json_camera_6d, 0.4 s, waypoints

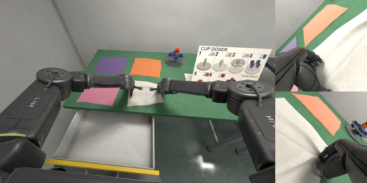R 149 6 750, 0 64 77, 8 -77 63, 0, tips 15 42 100, 18 52 106, 3 48 104, -11 43 102, -23 45 92. L -38 -8 753, 0 64 77, -9 77 -63, 71, tips 12 2 104, 18 -81 105, 3 -81 105, -11 -81 102, -23 -78 90. Base. Head 5 50. Camera 1444, 0 -64 -77
{"right": {"position": [0.149, 0.006, 0.750], "rotation": [-0.997, -0.063, 0.051, 0.081, -0.769, 0.634], "gripper": 0.000, "thumb": [0.015, 0.042, 0.100], "index": [0.018, 0.052, 0.106], "middle": [0.003, 0.048, 0.104], "ring": [-0.011, 0.043, 0.102], "little": [-0.023, 0.045, 0.092]}, "left": {"position": [-0.038, -0.008, 0.753], "rotation": [0.996, 0.065, -0.060, -0.089, 0.769, -0.633], "gripper": 0.071, "thumb": [0.012, 0.002, 0.104], "index": [0.018, -0.081, 0.105], "middle": [0.003, -0.081, 0.105], "ring": [-0.011, -0.081, 0.102], "little": [-0.023, -0.078, 0.090]}, "base": [0.000, 0.000, 0.000], "head": [0.088, 0.873]}

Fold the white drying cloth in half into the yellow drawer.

{"right": {"position": [0.149, 0.007, 0.751], "rotation": [-0.997, -0.063, 0.051, 0.081, -0.769, 0.635], "gripper": 0.000, "thumb": [0.018, 0.068, 0.082], "index": [0.016, 0.026, 0.094], "middle": [0.004, 0.039, 0.099], "ring": [-0.011, 0.043, 0.102], "little": [-0.023, 0.045, 0.092]}, "left": {"position": [-0.035, 0.001, 0.763], "rotation": [0.996, 0.066, -0.060, -0.089, 0.769, -0.633], "gripper": 0.071, "thumb": [0.012, 0.002, 0.104], "index": [0.018, -0.080, 0.105], "middle": [0.003, -0.081, 0.105], "ring": [-0.011, -0.080, 0.102], "little": [-0.023, -0.081, 0.089]}, "base": [0.000, 0.000, 0.000], "head": [0.088, 0.873]}
